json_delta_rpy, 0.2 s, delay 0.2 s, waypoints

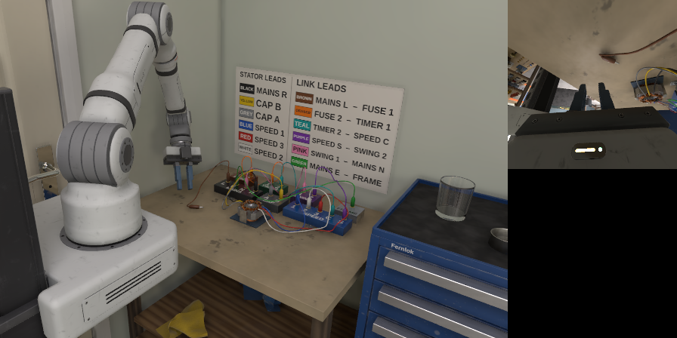R 472 175 85, -38 -44 -82, 86 -49 -13, 23. Base. Camera -376 -642 602, 78 52 -36, 56 -82 3

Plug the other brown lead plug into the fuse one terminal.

{"arm": {"position": {"x": 5.4, "y": 0.1, "z": -13.7}, "rotation": {"roll": -2.7, "pitch": -1.9, "yaw": 17.2}}, "base": {"forward": 0.1, "left": -0.1, "turn_left": 0.0}}
